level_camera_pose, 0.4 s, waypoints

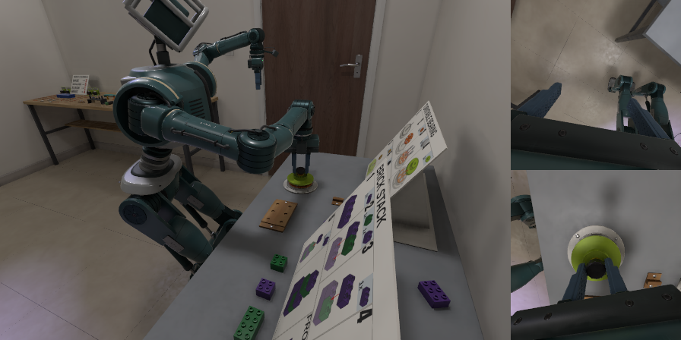R 133 426 816, 0 100 0, 99 0 -14, 31. L 4 216 1311, 0 100 0, -7 0 -100, 110. Base. Camera 490, -3 46 89, 100 6 0
R533606454500600500599500486031 L501554578500600500493500400110 B500500500

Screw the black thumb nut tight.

R533606454500600500599500487046
